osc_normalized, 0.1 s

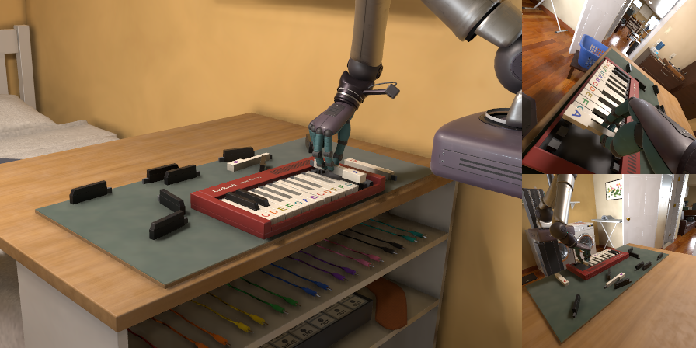R 455 18 65, -1 2 -100, 6 100 1, 8, tips 15 35 125, 24 57 126, 7 58 125, -10 43 56, -22 42 51. Base. Camera -355 1107 496, 65 -69 -32, -72 -69 3

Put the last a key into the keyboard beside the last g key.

[0.002, -0.001, -0.010, 0.001, 0.028, 0.002, 1.00, 0.000, 0.000, 0.000, 0.000, 0.000, 0.000, 0.000, 0.000, 0.000, 0.000, 0.000, 0.000, 0.000, 0.000, 0.000, 0.000, 0.000, 0.000]
